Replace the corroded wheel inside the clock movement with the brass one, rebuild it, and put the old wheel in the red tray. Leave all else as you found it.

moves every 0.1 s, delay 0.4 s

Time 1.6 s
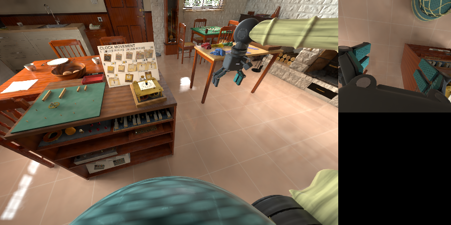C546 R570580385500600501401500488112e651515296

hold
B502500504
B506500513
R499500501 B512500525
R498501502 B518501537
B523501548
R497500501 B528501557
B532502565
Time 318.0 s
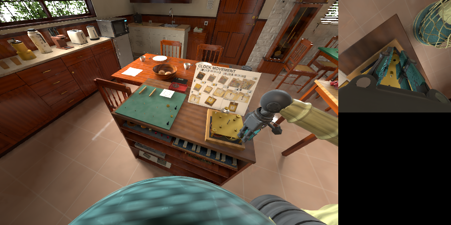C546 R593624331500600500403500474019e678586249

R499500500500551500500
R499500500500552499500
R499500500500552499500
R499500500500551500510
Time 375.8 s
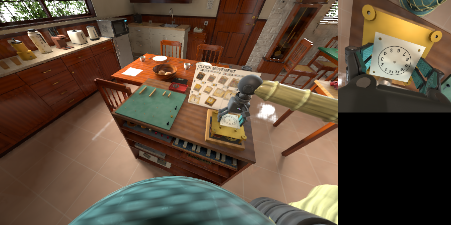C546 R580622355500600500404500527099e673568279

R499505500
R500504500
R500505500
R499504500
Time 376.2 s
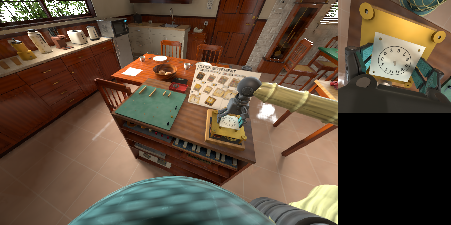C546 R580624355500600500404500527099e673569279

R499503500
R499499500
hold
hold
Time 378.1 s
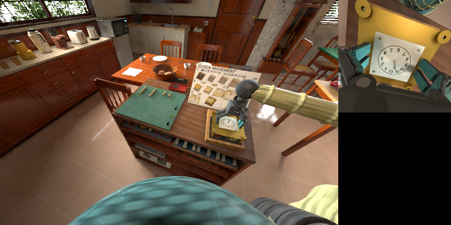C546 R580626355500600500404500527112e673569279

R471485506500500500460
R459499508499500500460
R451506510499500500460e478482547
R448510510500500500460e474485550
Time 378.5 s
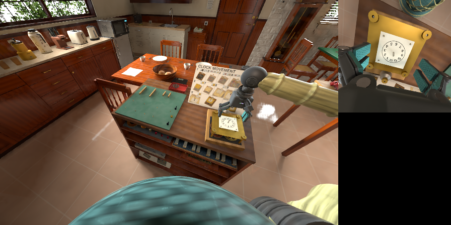C546 R578611355500600501404500528110e673566280

R447511510500500500472e471485550
R448512510e468487549
R448513510
R448513510501500501500
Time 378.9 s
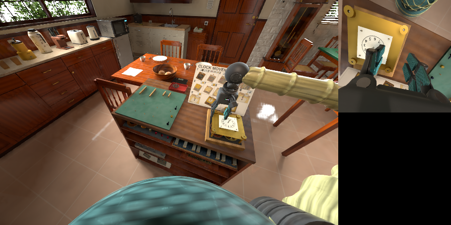C546 R560611359500600500404501528046e665558296

R448513510e462492543
R448513510e460496542
R448513510e458497540
R449513510e457497537
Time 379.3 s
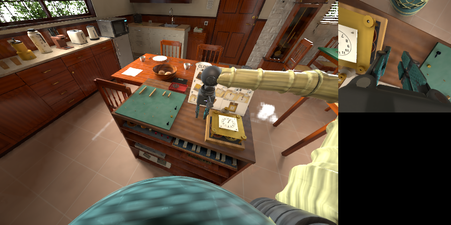C546 R537616363501600499404501528030e651552318

R450512510e456499534
R454511509e458501530
R461511508e466501523
R471514506e472506518
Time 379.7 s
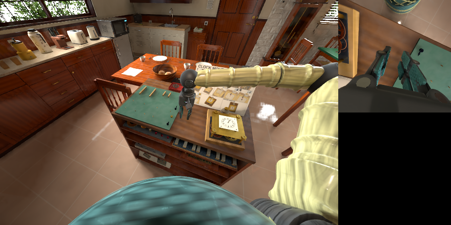C546 R515622367501600500404501528030e633549337

R480518504
R489521503
R495521501
R498513499
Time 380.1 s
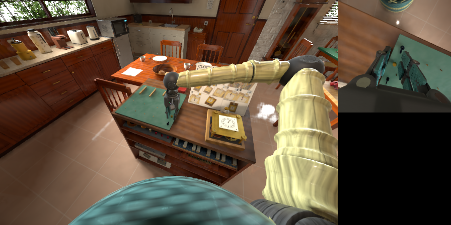C546 R496627371501600500404501528030e614548350

hold
hold
hold
hold
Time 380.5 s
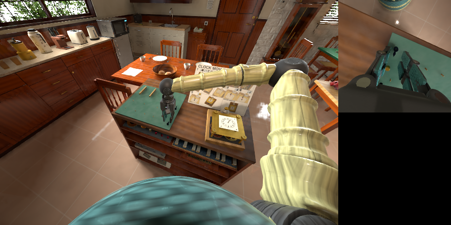C546 R492636372500600500404500528030e608552354

R500501500
R501510500e501508501
R501519500e501512502
R501518500e500511502
R500511500
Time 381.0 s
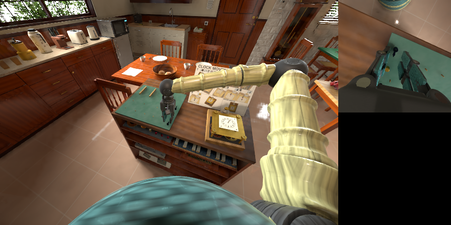C546 R492636372500600500404500528030e608552354

R499505499
hold
R500500500
R500500500500500500479
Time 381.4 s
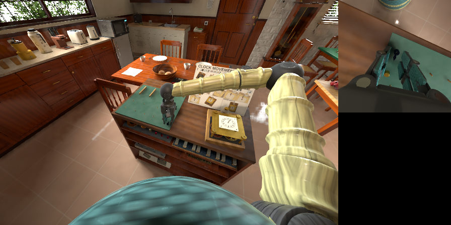C546 R492642372500600500404500528030e608556355

hold
hold
hold
hold
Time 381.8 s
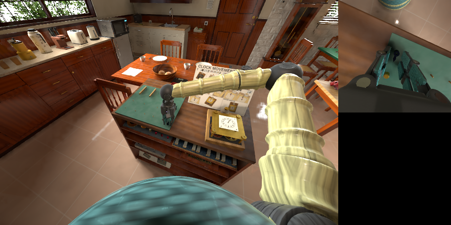C546 R492643372500600500404500528030e608556355

hold
R500488500
R502477500
R509470498e512487491
R520470496e523489485
R535475495e535491477
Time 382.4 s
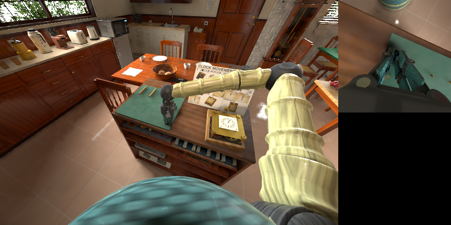C546 R492643372500600500404500528013e608556355

R545481493e543496471
R551484492e546499466
R552485491e546500463
R552485491e546503460
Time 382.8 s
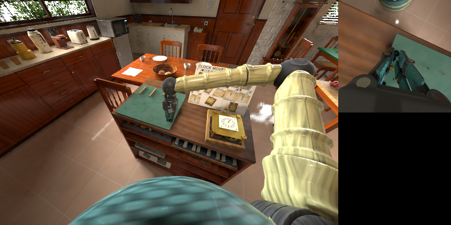C546 R497632371500600501404500528013e614551351

R552484492e542504459
R552484492e540505457
R552484492e538507455
R552485491e535508454
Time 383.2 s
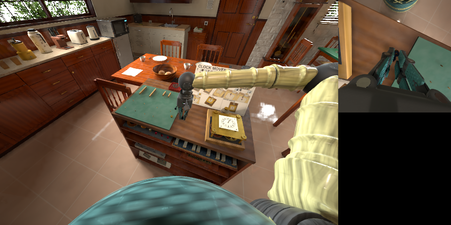C546 R518624368499600501404499528013e633550337

R552484492e532511454
R552484492
R551485492
R548486492
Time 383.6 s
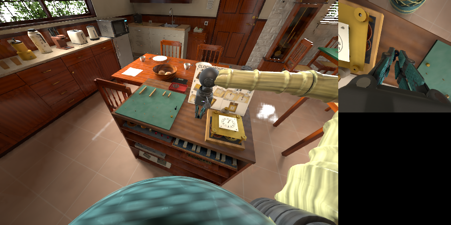C546 R541617364499600501404499528013e652553317

R543488493
R535494495
R525501496
R515510498
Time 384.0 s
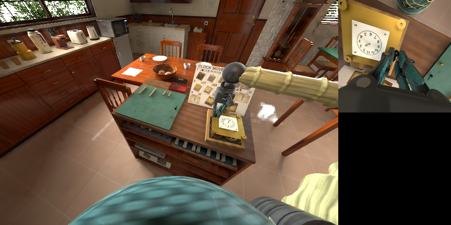C546 R563611361499600501404499528013e665558296

R507516499
R502512499500499500500
hold
hold
